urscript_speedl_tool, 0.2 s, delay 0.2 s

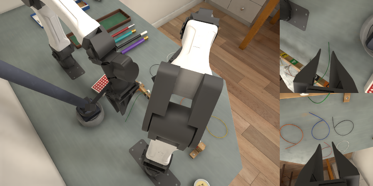R 123 522 382, 0 95 30, -73 -20 65, 26. L -72 577 262, 27 92 -29, -71 39 59, 26. Camera 647, 0 86 51, 100 0 0

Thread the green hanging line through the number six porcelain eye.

speedl(in_tool([0.000, 0.000, 0.000, 0.00, 0.00, 0.00]), a=5) # right
rq_move(167) # right
speedl(in_tool([0.000, 0.001, -0.004, -0.02, 0.00, 0.00]), a=5) # left
rq_move(167) # left
